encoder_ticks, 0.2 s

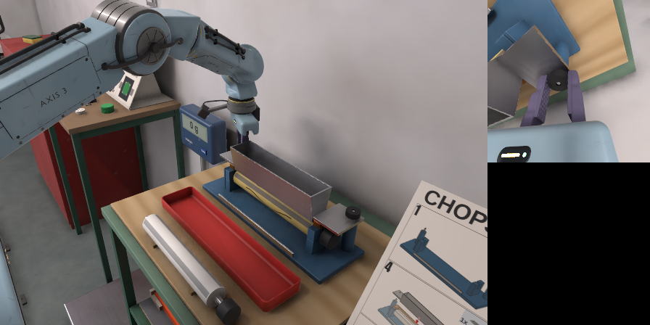R joints -12 66 10 51 -31 75 20, 727 185 116, 0 0 -100, 36 93 0, 25. Torso joints 579. Base. Camera 213 -495 533, 53 69 -49, 79 -61 1
1915,2802,2159,2629,1699,2899,2280,25,579,0,0,2048

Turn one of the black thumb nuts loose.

1939,2795,2222,2655,1636,2891,1996,0,579,0,0,2048
